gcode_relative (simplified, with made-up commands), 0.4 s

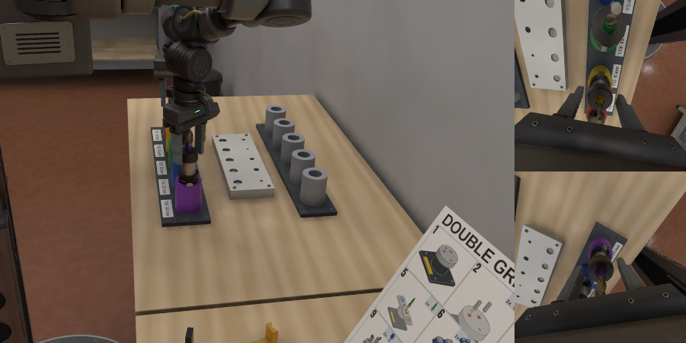R 329 -94 152, 0 0 -100, -84 -54 0, 59. L 372 202 154, 0 0 -100, -96 27 0, 59. Base. Camera 42 -1226 738, 33 82 -47, 94 -34 6

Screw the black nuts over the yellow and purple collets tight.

T1 G91 G1 X0.0 Y-0.3 Z-0.1 A0.0 B0.1 C51.4 S59.2
T2 G91 G1 X0.1 Y0.4 Z0.1 A0.1 B-0.4 C51.1 S58.7
